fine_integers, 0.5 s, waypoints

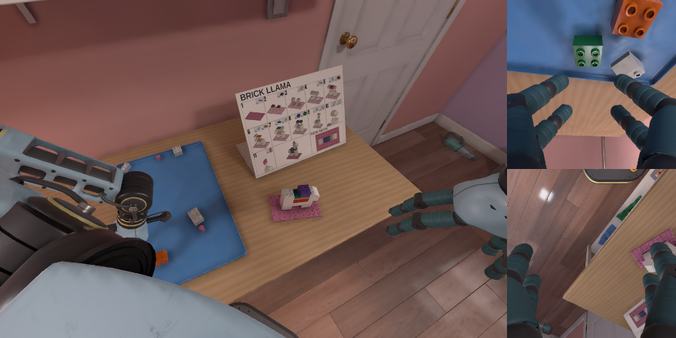R 361 -159 320, 0 0 -100, 0 100 0, 112, tips 19 -66 131, 19 66 131, -19 66 131, -19 -66 131. L 117 409 72, -41 21 -89, -47 -88 1, 43, tips 19 30 131, 19 -30 131, -19 -29 131, -19 29 131. Base. Camera 119 37 644, 54 30 -79, 48 -88 0
36087,-15878,32007,14,-31392,21,11170,1857,-6587,13115,1857,6575,13119,-1857,6572,13120,-1857,-6570,13121,11730,40930,7210,-28580,7166,7070,4345,1876,2960,13089,1857,-3005,13074,-1857,-2899,13114,-1857,2943,13086,0,0,0

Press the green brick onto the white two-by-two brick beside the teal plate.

36054,-15929,32003,13,-31403,12,11170,1857,-6583,13117,1857,6567,13123,-1857,6567,13123,-1857,-6567,13123,11761,41269,4575,-28556,7195,7107,4377,1875,3012,13084,1857,-2991,13075,-1857,-2874,13105,-1857,2972,13064,5,-4,-4
